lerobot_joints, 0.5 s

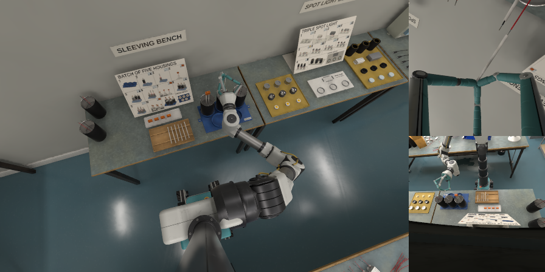R joints 13 44 -37 112 -49 -52 -1, 673 -293 336, 98 -18 4, 18 98 0, 1, tips 0 -7 166, 5 4 167, -5 4 168. Torso joints 439. Base. Camera 34 -22 1158, 35 -8 -93, -24 -97 0
{"j1.pos": 12.5, "j2.pos": 43.9, "j3.pos": -37.0, "j4.pos": 112.2, "j5.pos": -49.2, "j6.pos": -52.1, "j7.pos": -1.5, "grip.pos": 0, "thumb_x.pos": 0.0, "thumb_y.pos": -6.7, "thumb_z.pos": 166.5, "index_x.pos": 5.4, "index_y.pos": 4.3, "index_z.pos": 167.4, "middle_x.pos": -4.9, "middle_y.pos": 4.4, "middle_z.pos": 167.8, "t1.pos": 439.0, "forward.pos": 0.0, "left.pos": 0.0, "turn_left.pos": 0.0}

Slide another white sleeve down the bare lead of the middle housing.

{"j1.pos": 11.6, "j2.pos": 43.2, "j3.pos": -36.9, "j4.pos": 110.5, "j5.pos": -51.4, "j6.pos": -51.1, "j7.pos": 0.4, "grip.pos": 0, "thumb_x.pos": 0.0, "thumb_y.pos": -3.1, "thumb_z.pos": 165.2, "index_x.pos": 1.6, "index_y.pos": 0.5, "index_z.pos": 164.6, "middle_x.pos": -1.2, "middle_y.pos": 0.4, "middle_z.pos": 164.3, "t1.pos": 439.0, "forward.pos": 0.0, "left.pos": -0.1, "turn_left.pos": 0.0}
